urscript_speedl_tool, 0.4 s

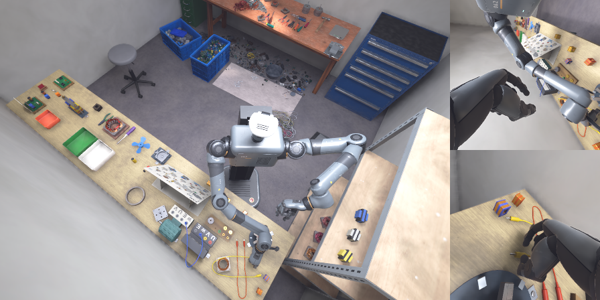R 231 1489 -46, 2 100 7, -43 7 -90, 9, tips 17 29 108, 25 64 109, 6 44 75, -13 40 66. L 315 1081 147, -37 67 -64, 87 1 -49, 8, tips 23 -32 124, 26 -72 125, 6 -40 65, -13 -37 59. Base. Camera 1517, 2 90 43, 100 -2 0

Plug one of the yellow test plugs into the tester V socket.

speedl(in_tool([-0.001, 0.000, 0.008, 0.01, 0.00, 0.06]), a=5) # right
rq_move(232) # right
set_thumb([0.000, 0.000, 0.000]) # right
set_index([0.000, 0.000, 0.000]) # right
set_middle([0.000, 0.000, 0.000]) # right
set_ring([0.000, 0.000, 0.000]) # right
speedl(in_tool([0.000, 0.000, 0.000, 0.00, 0.00, 0.00]), a=5) # left
rq_move(235) # left
set_thumb([0.000, 0.000, 0.000]) # left
set_index([0.000, 0.000, 0.000]) # left
set_middle([0.000, 0.000, 0.000]) # left
set_ring([0.000, 0.000, 0.000]) # left
set_base([0.000, 0.000, 0.000])
